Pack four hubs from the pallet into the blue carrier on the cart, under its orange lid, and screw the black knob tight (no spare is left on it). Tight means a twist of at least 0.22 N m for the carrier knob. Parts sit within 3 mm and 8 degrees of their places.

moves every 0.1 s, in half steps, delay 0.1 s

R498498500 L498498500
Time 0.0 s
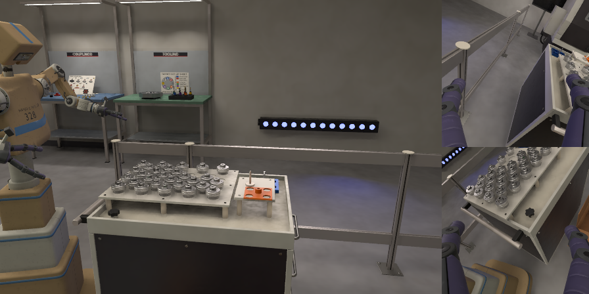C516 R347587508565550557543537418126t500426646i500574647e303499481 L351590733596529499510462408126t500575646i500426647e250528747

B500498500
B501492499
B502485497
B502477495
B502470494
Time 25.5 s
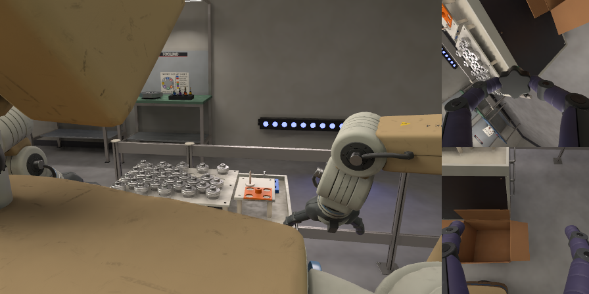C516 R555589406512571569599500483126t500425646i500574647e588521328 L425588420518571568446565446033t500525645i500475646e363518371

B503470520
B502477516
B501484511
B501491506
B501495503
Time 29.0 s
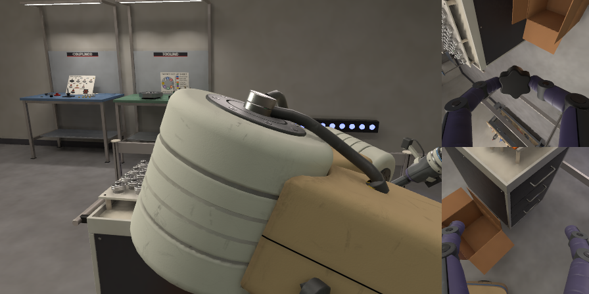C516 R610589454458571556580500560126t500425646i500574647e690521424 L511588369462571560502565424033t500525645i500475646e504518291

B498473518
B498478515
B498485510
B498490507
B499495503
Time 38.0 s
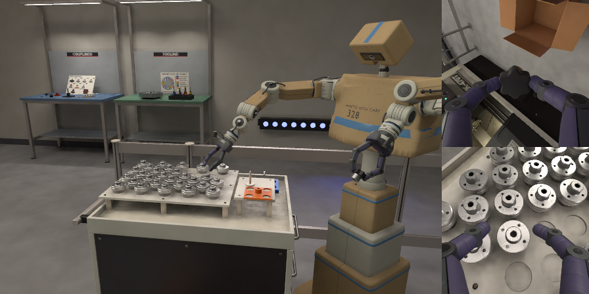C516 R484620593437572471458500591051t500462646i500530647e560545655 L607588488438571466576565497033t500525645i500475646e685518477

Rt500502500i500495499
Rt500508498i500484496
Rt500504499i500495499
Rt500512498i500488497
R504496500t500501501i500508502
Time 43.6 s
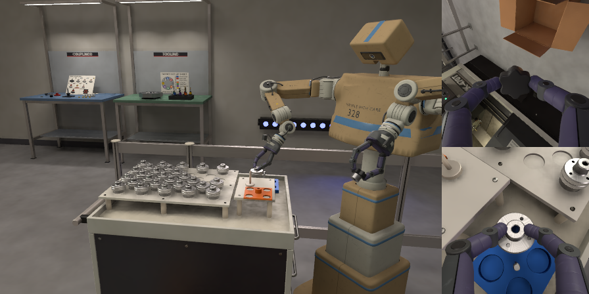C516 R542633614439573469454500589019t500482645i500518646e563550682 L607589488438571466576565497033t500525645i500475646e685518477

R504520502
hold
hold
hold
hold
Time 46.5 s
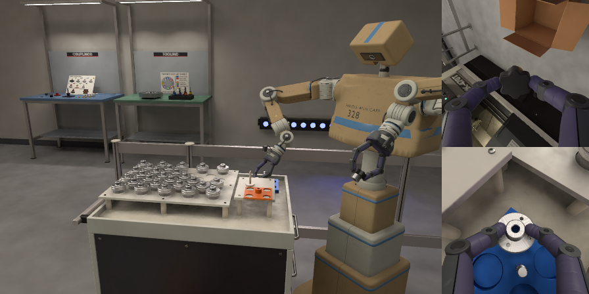C516 R543641613438572468454500589024t500479646i500520647e564555681 L607588488438571466576565497033t500525645i500475646e685518477

R496450502t500492500i500507500
R476432507502506496500t500495500
R449420514502510494500i500503500
R425434521504512492500
R411454524504514492500
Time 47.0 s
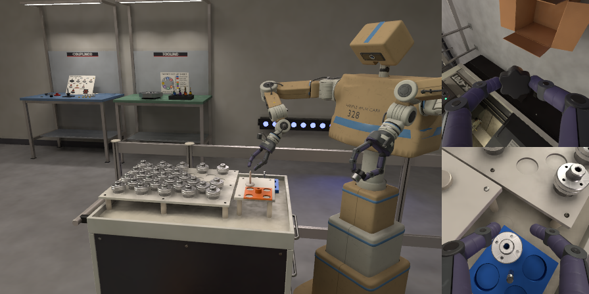C516 R532625615440575472459501591037t500473646i500527647e564545684 L607588488438571466576565497033t500525645i500475646e685518477

R399466526504514492500
R397478528504512494500
R401482526502510494500
R399482526502510494500e491488476
R401482526502510494500e488486461
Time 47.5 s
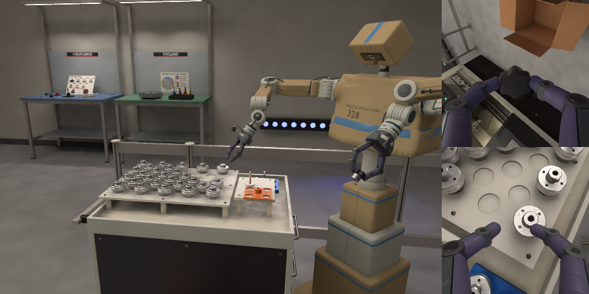C516 R504620623443580481470501595037t500473646i500527647e563541683 L607588489438571466576565497033t500525645i500475646e685518477

R401482526502512494500
R399484526502512494500
R407488522502510496500
R435502517502508498500
R464516511502506498500
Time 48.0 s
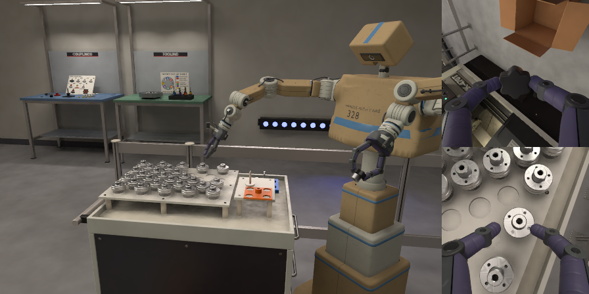C516 R479618629447584488479501598037t500473646i500527647e560541667 L607588488438571466576565497033t500525645i500475646e685518477

R486512503
R500504500
hold
hold
R504496502
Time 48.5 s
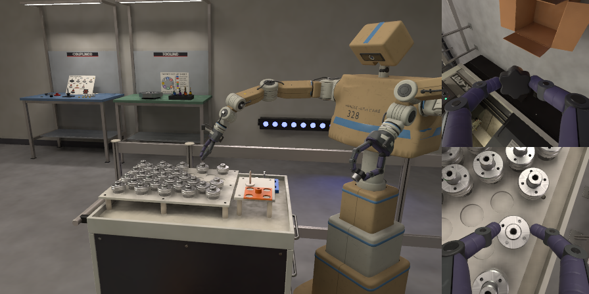C516 R476620630447584489480500598037t500473646i500527647e560543664 L607588488438571466576565497033t500525645i500475646e685518477

hold
hold
R506494502
hold
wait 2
R508518498
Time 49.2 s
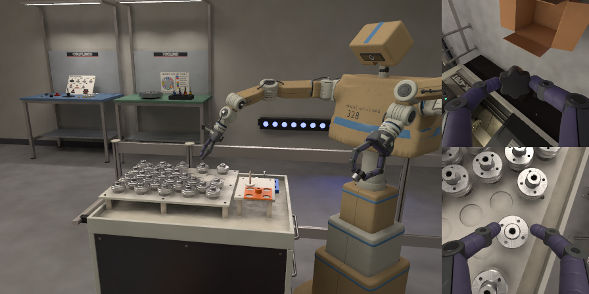C516 R476620630447584489480500598037t500473646i500527647e560543664 L607588488438571466576565497033t500525645i500475646e685518477

R510538498
R508538498
R504528500
R504512500
R506502500
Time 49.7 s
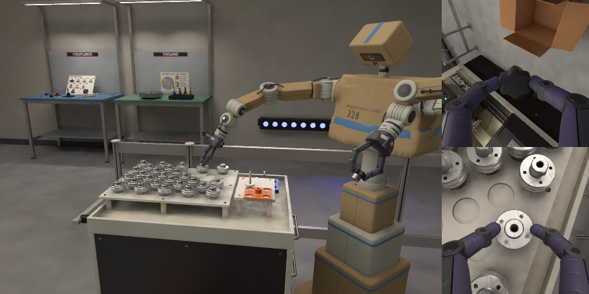C516 R477628630447584489480500598037t500473646i500527647e560548662 L607588488438571466576565497033t500525645i500475646e685518477

hold
R504496502
Rt500505500i500495500
hold
Rt500505500i500495500
Rt500505500i500495500
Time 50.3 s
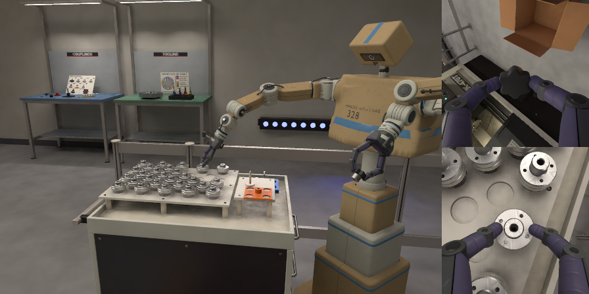C516 R477629630447584489480500598030t500477646i500523647e560548663 L607588488438571466576565497033t500525645i500475646e685518477

Rt500499500i500495500
Rt500499500i500495500
Ri500498500
Rt500510497i500488495
Rt500519493i500476489
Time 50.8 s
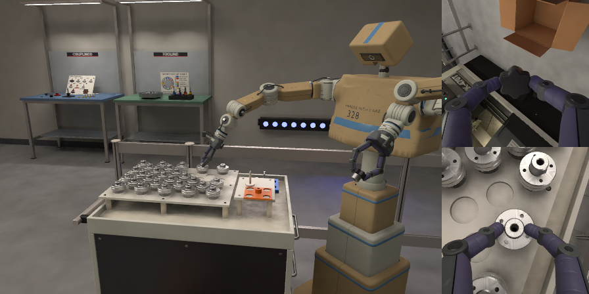C516 R477629630447584489480500598023t500478646i500518647e560548663 L607588489438571466576565497033t500525645i500475646e685518477

Rt500525489i500467482
Rt500523490
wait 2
R504474500
R506452500500502502500
R512430500500506502500
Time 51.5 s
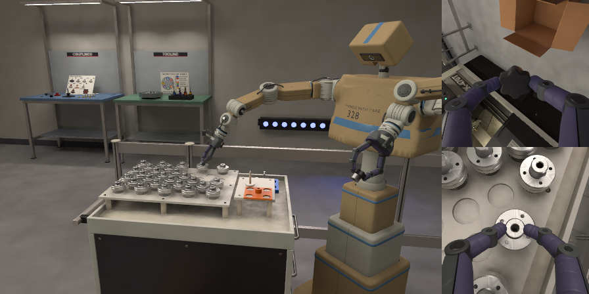C516 R477624630446584489481500598019t500481645i500517646e560546664 L607588488438571466576565497033t500525645i500475646e685518477

R522420501500510500500
R550424500502514498500
R580438497502518498500
R598464500500518500500
R606490500500518500500
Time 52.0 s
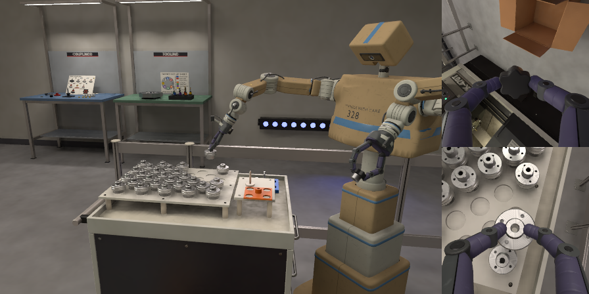C516 R492608630445583496494500600019t500481645i500517646e561535675 L607588488438571466576565497033t500525645i500475646e685518477

R608508500502518498500
R604516498502518498500e498492488
R606522498500518498500e497480474
R608522498500518498500e496472454
R608526500502518498500e497466434
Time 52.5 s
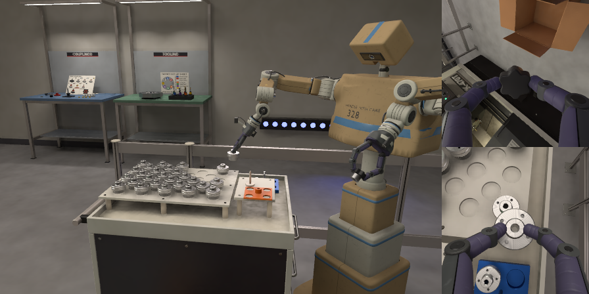C516 R521613629445583505510501599019t500481645i500517646e561531673 L607588488438571466576565497033t500525645i500475646e685518477

R606528500502518498500e500466414
R602540500502520498500e502476396
R590554502502520498500e504502392
R558564502502516498500e503534416
R532572503502512498500
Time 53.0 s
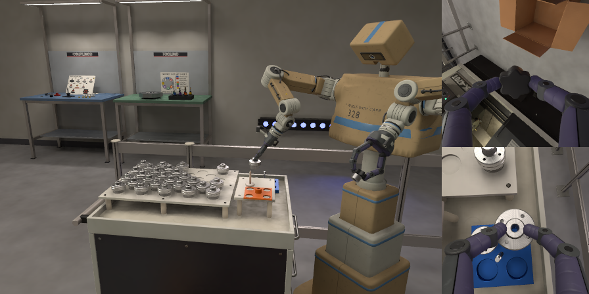C516 R544626629447583515526500597019t500481645i500517646e562530649 L607588488438571466576565497033t500525645i500475646e685518477

R514562503
R508544502500502500500
R504520502
hold
hold
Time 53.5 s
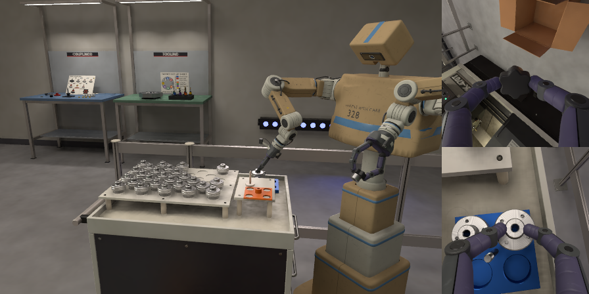C516 R546637630447583517529499596019t500481645i500517646e562538644 L607588488438571466576565497033t500525645i500475646e685518477

hold
hold
hold
hold
R500498502
hold
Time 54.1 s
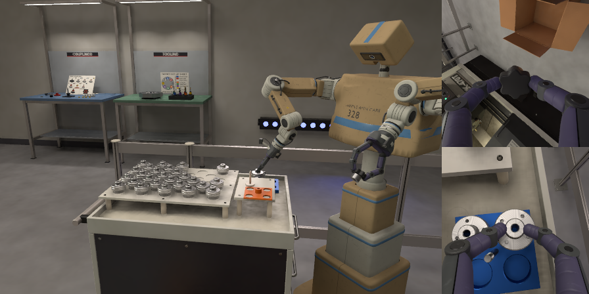C516 R545637630447583517529499596019t500481645i500517646e562538645 L607588488438571466576565497033t500525645i500475646e685518477

hold
R504496500
hold
R502498500
R502502498
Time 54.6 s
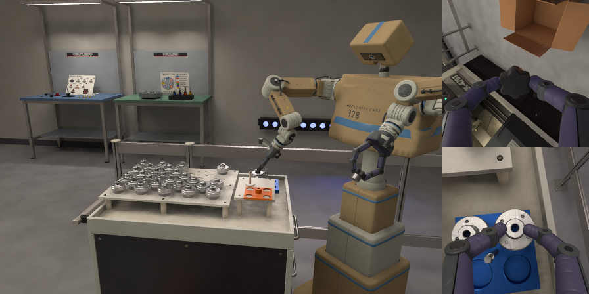C516 R545637629447583517529499596019t500481645i500517646e562539644 L607588488438571466576565497033t500525645i500475646e685518477

R502506496
R502508498
R502506500
R502506502
R502508502
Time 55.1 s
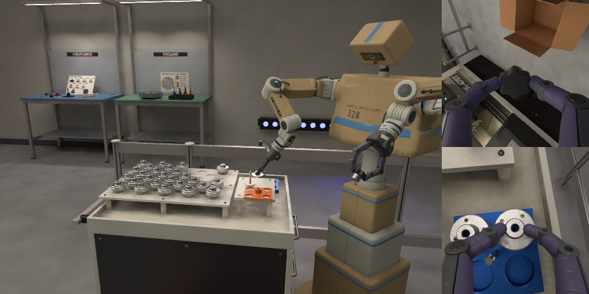C516 R545640629448583517529499596019t500481645i500517646e562541644 L607588488438571466576565497033t500525645i500475646e685518477

R502508500
R502506500
hold
R504498502
hold
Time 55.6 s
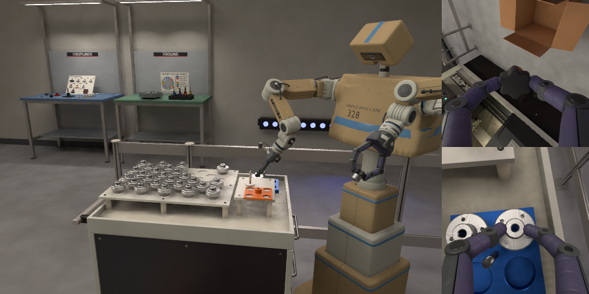C516 R545642629447583517529499596019t500481645i500517646e562542643 L607588488438571466576565497033t500525645i500475646e685518477

hold
Rt500516494i500476490
R502496500t500505499i500493498
R502494500t500499500i500501500
R502488500t500497500i500503500
R500468500500496500500t500495500i500506500
R494450496500488500500t500492500i500508500
R473446477500478500500t500495500i500506500
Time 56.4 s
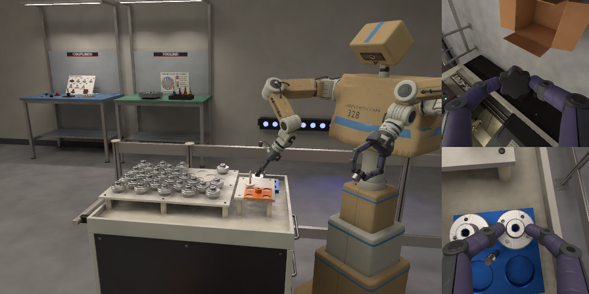C516 R545637628447584515527499596029t500476646i500522646e562538645 L607588488438571466576565497033t500525645i500475646e685518477

R452450454500468500500
R440462442500464500500e494488544
R431472435498462500500e492510548
R429480435498462500500e495512534
R429482435498462500500
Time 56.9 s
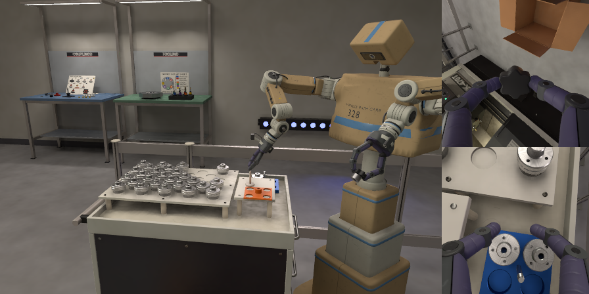C516 R530628614446584499496499600037t500473646i500527646e560534655 L607589488438571466576565497033t500525645i500475646e685518477

R431480433498462500500
R431480431498460500500
R429480431498460500500e500516488
R431480433498462502500e501522476
R433482435498462500500
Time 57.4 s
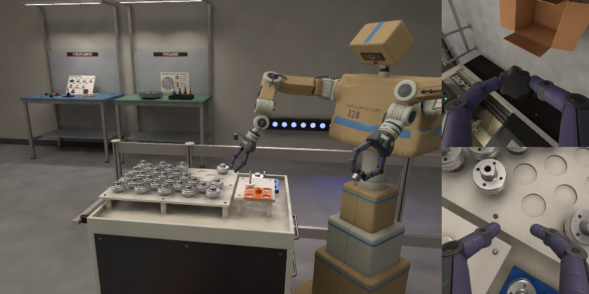C516 R510623594451585480461499592038t500473646i500527646e560536652 L607588488438571466576565497033t500525645i500475646e685518477

R434484437498464500500
R450486450498472502500
R467488465498480502500
R485492481
R498496498498496500500
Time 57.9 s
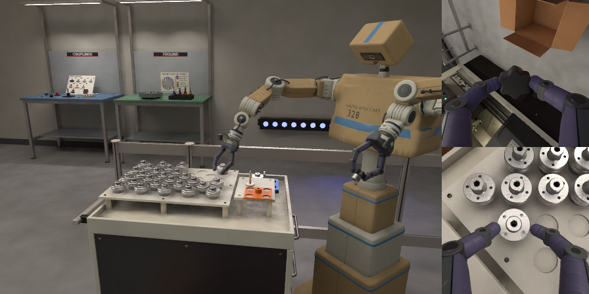C516 R495620580458585467439500579038t500473646i500527646e563540640 L607588488438571466576565497033t500525645i500475646e685518477

hold
hold
R502498502
hold
R502510502500500502500
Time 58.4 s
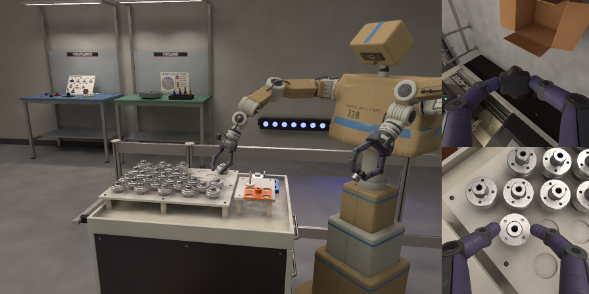C516 R495620580458584466438500578038t500473646i500527646e563540640 L607588488438571466576565497033t500525645i500475646e685518477

R502530502
R502538502498502502500
R502534502
R502522502
hold
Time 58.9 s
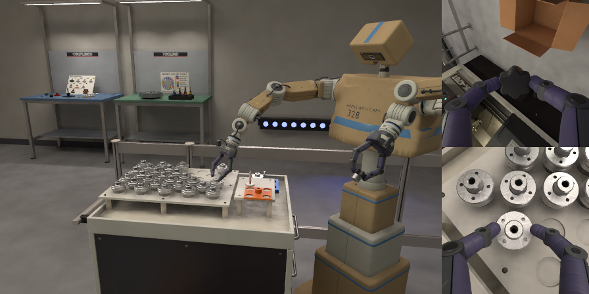C516 R495628580457584466438500579038t500473646i500527646e563547639 L607588488438571466576565497033t500525645i500475646e685518477

hold
hold
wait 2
R506498504
hold
hold
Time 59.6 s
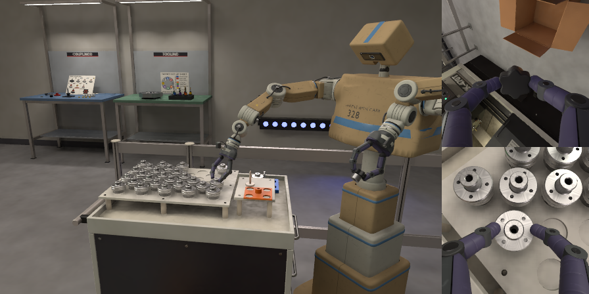C516 R495629580457584466438500579038t500473646i500527646e563547639 L607588488438571466576565497033t500525645i500475646e685518477

hold
Rt500504500i500495500
hold
Rt500504500
Rt500504500i500495500
Rt500504500i500495500
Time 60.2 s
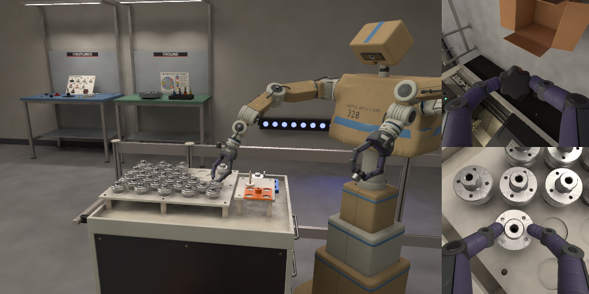C516 R495629580457584466438500579028t500477646i500522646e563547639 L607588488438571466576565497033t500525645i500475646e685518477

Rt500501500i500495500
R504496504t500498500i500495500
Rt500504499i500494498
Rt500514495i500481492
Rt500523491i500471485
Rt500523490i500468483
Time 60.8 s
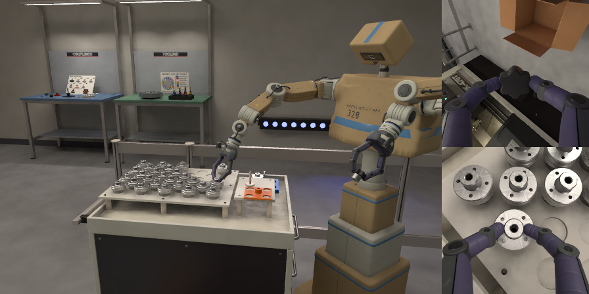C516 R495629580457584466438500579020t500480645i500517646e563547639 L607588488438571466576565497033t500525645i500475646e685518477

Rt500523490i500468483
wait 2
R504474502
R506454504
R518438509500504500500
R537436516500510500500
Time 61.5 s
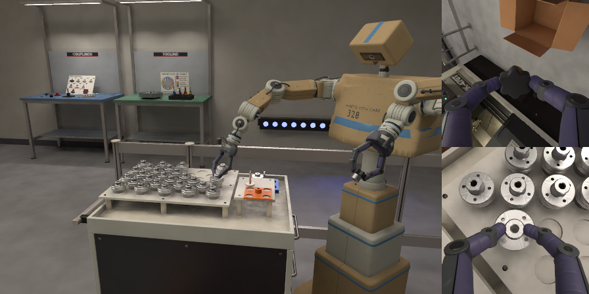C516 R496621580456583467439500580020t500480645i500517646e562540643 L607588488438571466576565497033t500525645i500475646e685518477

R563454531500514500500
R584476541500516498500
R594490546502516498500
R596496546502518498500
R596500546500518498500
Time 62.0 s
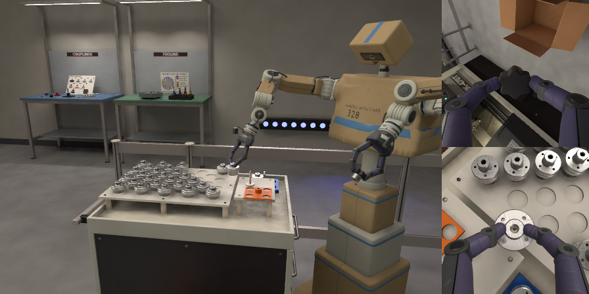C516 R518615591452583474452500588020t500480645i500517646e561531658 L607588488438571466576565497033t500525645i500475646e685518477

R596498544500518498500
R598500544502518498500e502486490
R600502546502518498500e505482474
R598506546502518500500
R594514542502518500500e509486436
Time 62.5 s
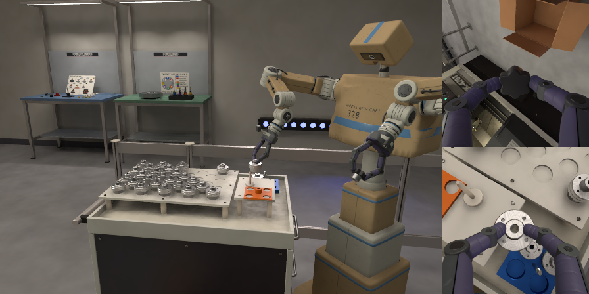C516 R544616603448583481467501594020t500481645i500517646e561527656 L607588488438571466576565497033t500525645i500475646e685518477

R584532539502518498500e516490413
R573552535502518498500e522506397
R549566524502516498500e518536413
R524566511502512500500e508556448
R510558506e501556476
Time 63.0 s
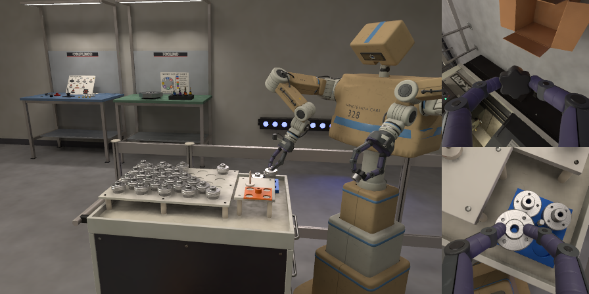C516 R559631610446584489481500598020t500481645i500517646e565533634 L607588488438571466576565497033t500525645i500475646e685518477

R504544506e498540490
R502520504e498520504
Re496506502
hold
R504496502
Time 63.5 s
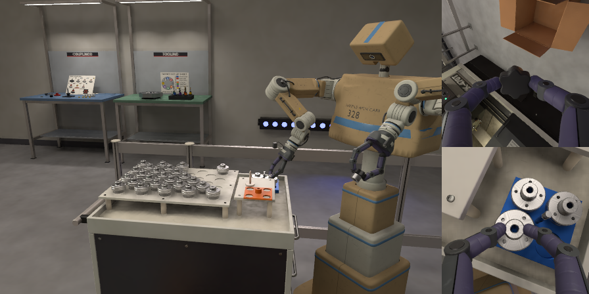C516 R559637611446584490481500598020t500481645i500517646e565539633 L607588488438571466576565497033t500525645i500475646e685518477

hold
R502502502
R504506502
R504506502
R502506502
R502508502
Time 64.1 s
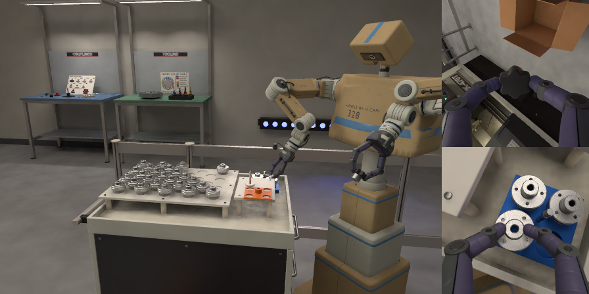C516 R559639610446584490481500598020t500481645i500517646e565540633 L607588488438571466576565497033t500525645i500475646e685518477

R502508500
R504508500
R504508502
R502504502
hold
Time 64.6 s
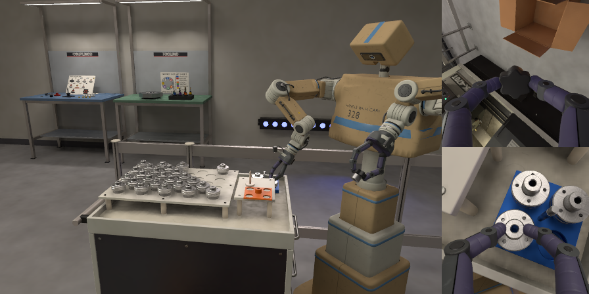C516 R559642610446584490481500598020t500481645i500517646e565543633 L607588488438571466576565497033t500525645i500475646e685518477

hold
Rt500516494i500476490
R502496502t500505499i500493498
R502492502t500499500i500501500
R502488502t500497500i500503500
R500470502t500495500i500506500
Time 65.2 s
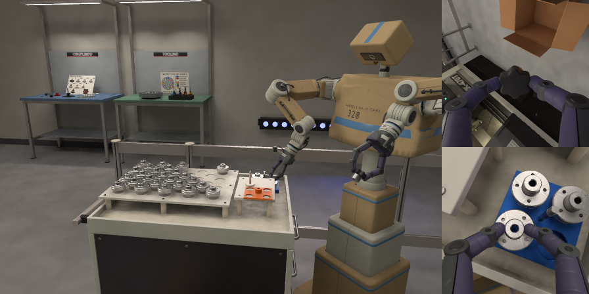C516 R559641610446584490481500598024t500478646i500519647e565542633 L607588488438571466576565497033t500525645i500475646e685518477

R494450504500502498500t500492500i500509500
R470436511t500496500i500507500
R441432518500502498500
R421450525500504496500i500501500e479468615
R407468528500504496500e483502629
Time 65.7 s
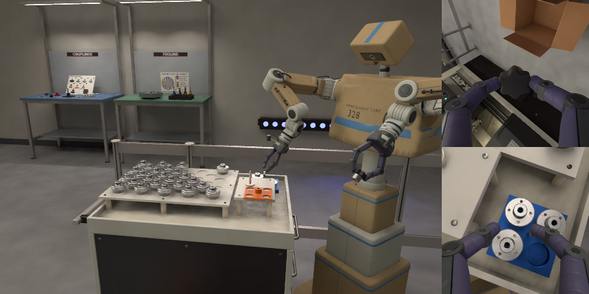C516 R547626614448585492484500599038t500473646i500527647e562529651 L607588488438571467576565497033t500525645i500475646e685518477

R401478530500502496500e492518610
R397482532500502498500
R399482530500502498500
R399482528500502498500e502512538
R401482526500502498500e501518524
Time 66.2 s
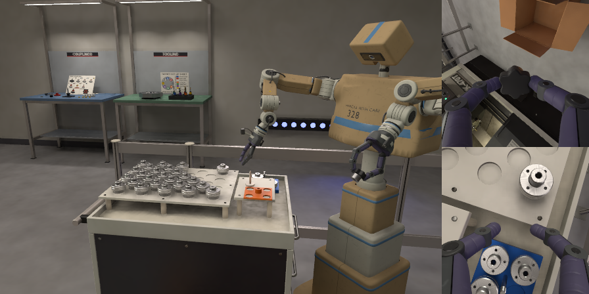C516 R519622621451587493486500599038t500473646i500527647e561532672 L607588488438571466576565497033t500525645i500475646e685518477

R407484528500504498500e500514506
R427486523e498504492
R453490514
R478492505
R496496502
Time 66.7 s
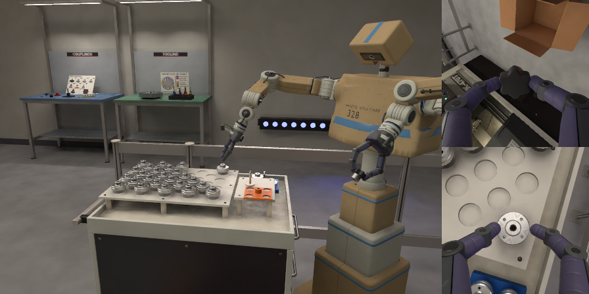C516 R501620626452588494488500599038t500473646i500527647e561534672 L607588488438571466576565497033t500525645i500475646e685518477

hold
hold
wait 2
R504498498
hold
R502498498
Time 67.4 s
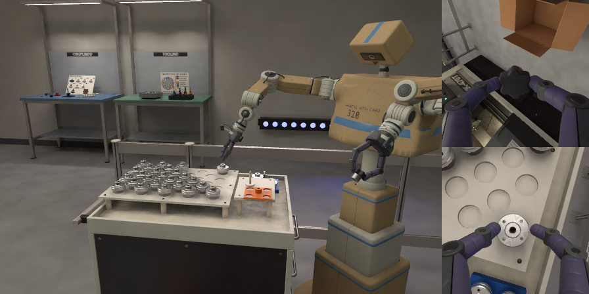C516 R501620626452587494488500599038t500473646i500527647e561534672 L607588488438571466576565497033t500525645i500475646e685518477

hold
hold
hold
R506516500
R510536500
R506536500
